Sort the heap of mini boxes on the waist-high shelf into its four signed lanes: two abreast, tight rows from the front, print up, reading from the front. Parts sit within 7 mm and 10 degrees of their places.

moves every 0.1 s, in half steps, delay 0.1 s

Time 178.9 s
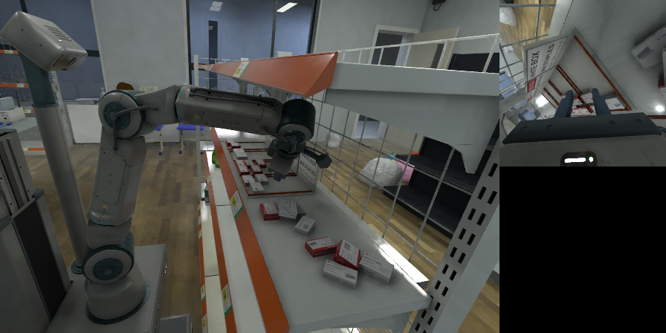C522 R527567402505576565464562430036e437526380

R535490364487446437500
R535496364484444437500
R534502362481444440500e551518476
R533508363479444440500e556522471
R533514363477442442500
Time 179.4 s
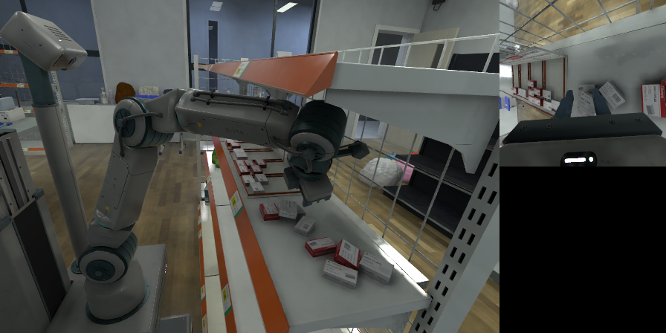C522 R536566363518579559542548423036e450530372

R533518363474442444500
R533520369473446448500
R526522389470452460500
R519518410468460472500
R513514441475474485500
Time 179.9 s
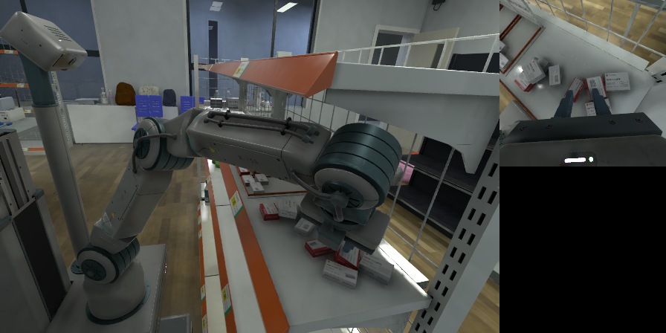C522 R542570334524583550582510444036e461536361

R506508466485486493500
R502502487
hold
hold
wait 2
R500500500497500500528
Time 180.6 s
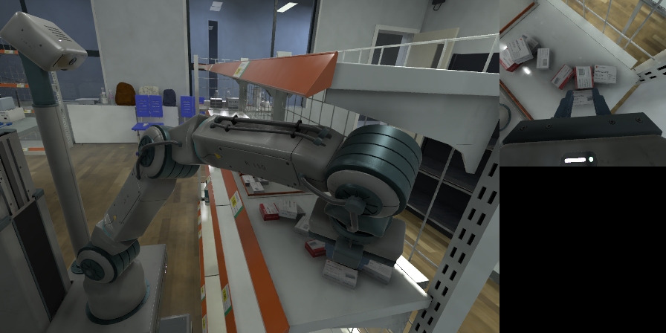C522 R544572328524586544587501451036e464539358

hold
R500500500500500500500
R500500500
hold
hold
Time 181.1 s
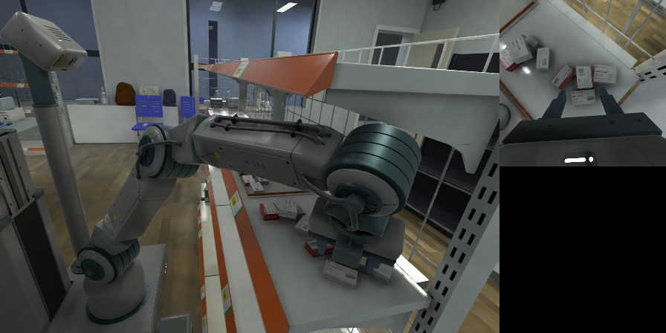C522 R544572328524587544587500451064e464539358

hold
R499506499
R499514499
R499524499499500499500
R499528501
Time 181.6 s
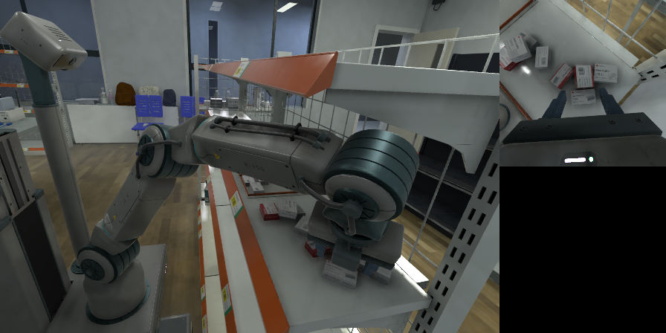C522 R544574328524587544587500451064e464539358

R499524501
R500518500
hold
hold
hold
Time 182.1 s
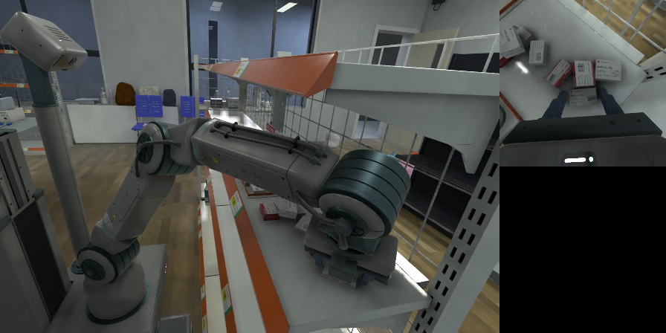C522 R543578328525587543587499451064e463538359

R500500500500500500480
hold
hold
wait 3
R500492500
R499482501501500499500
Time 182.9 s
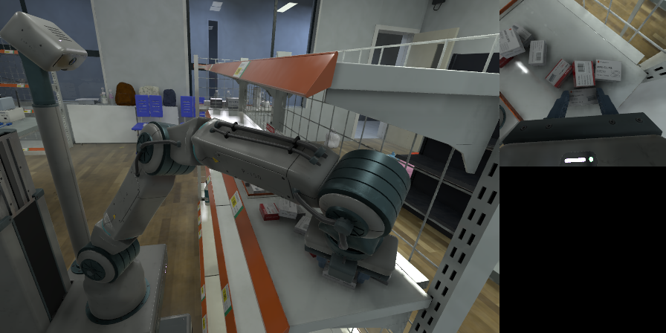C522 R544578328525587543587499451052e463538359

R496468507505504487500
R488456517505510476500
R468452536505516473500
R449460557506520480500
R429472576504524493500
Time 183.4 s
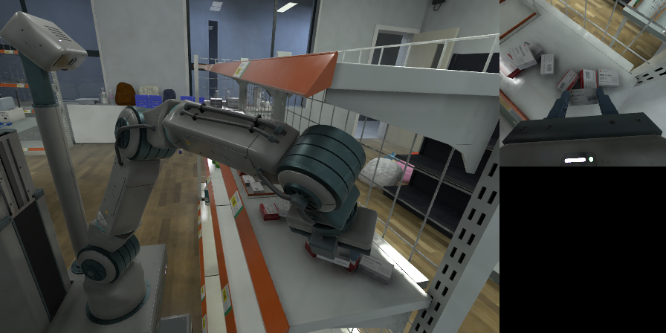C522 R539569333541580543582489444052e452532363

R416482589500528506500
R414488601500528511500
R420490607500528511500
R434498613500530511500
R449504621500532511500
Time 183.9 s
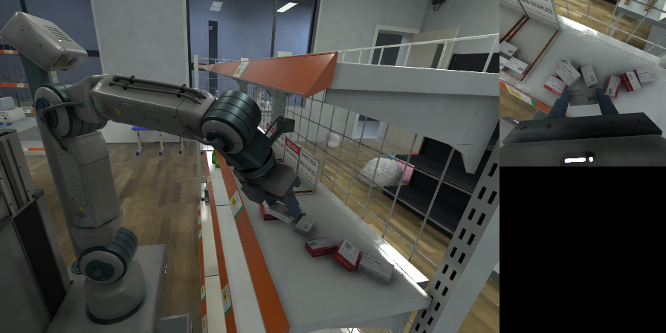C522 R518565360547582532564493423052e407523370

R469510627501532510500
R486512630501532510500
R503514630503532509500
R517516631503532506500
R528516628503532506500
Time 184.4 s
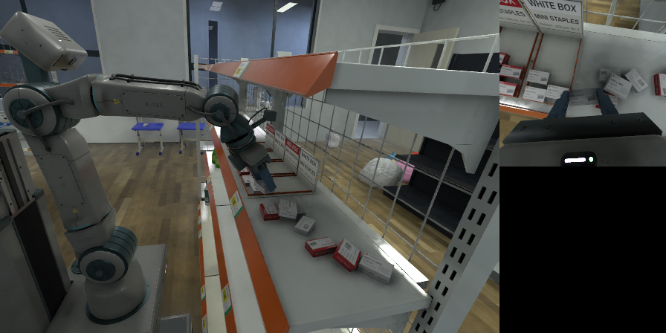C522 R516569393549585519540497408052e400524373

R536514621501530504500
R536512601503524503500
R528510578503518500500
R517508550503512500500
R509506527
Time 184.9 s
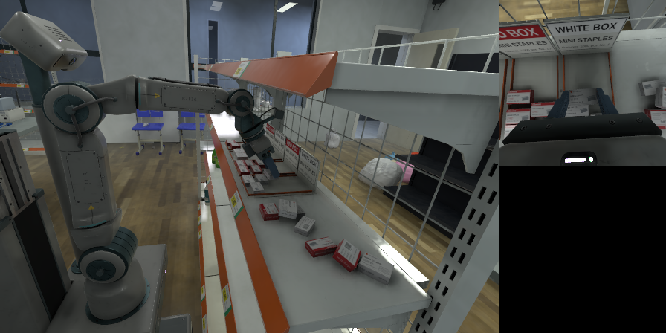C522 R523571416550586511522499403052e412523377

R503502509
R500500503
R500500500500502500500
hold
hold
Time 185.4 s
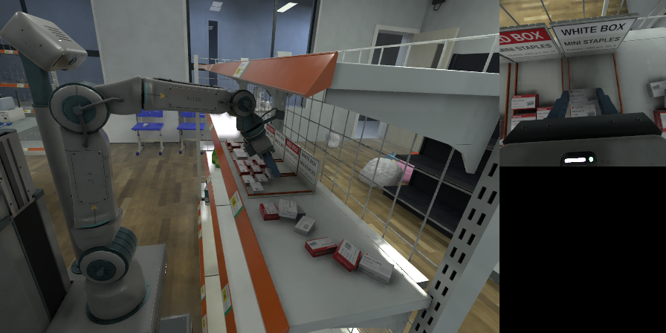C522 R524572418550586510520500402052e414523377

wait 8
R501504499
R501510499
R500518500
R500520500
R500518500
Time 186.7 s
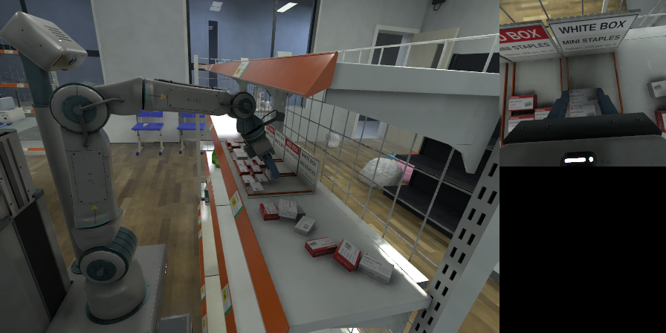C522 R524574418550586510520500402052e414523377

R500512500
R499508501
R496504504
R491500503
R487500498
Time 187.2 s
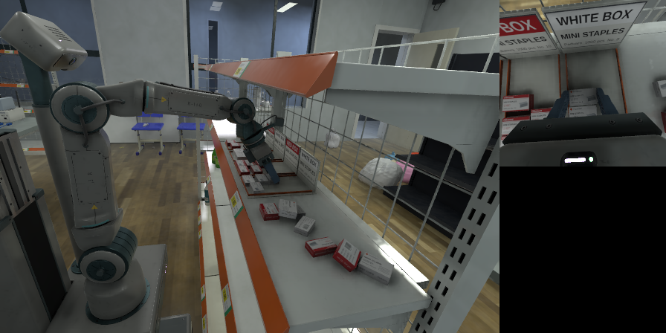C522 R524577419550586510520500402052e414523377

R485500495
R486502497
R490502498
hold
hold
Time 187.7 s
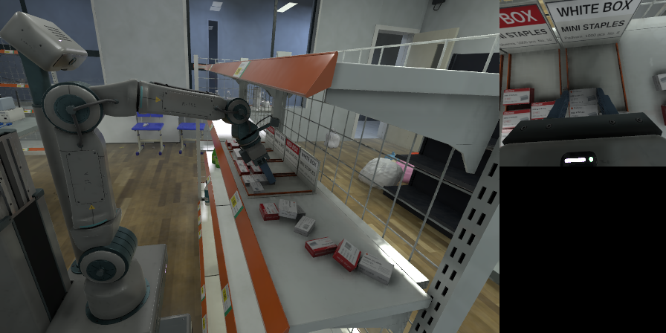C522 R521577418550586510520500402052e411523377

hold
R500500500500500500510
R500500500500500500506
hold
hold
hold
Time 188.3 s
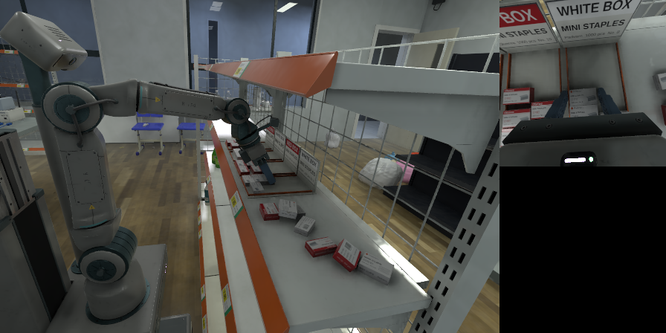C522 R520577418550586510520500402058e411523377

hold
R500492500
R500484497
R506474486501502499500
R513470468501506499500
R525474440504514499500
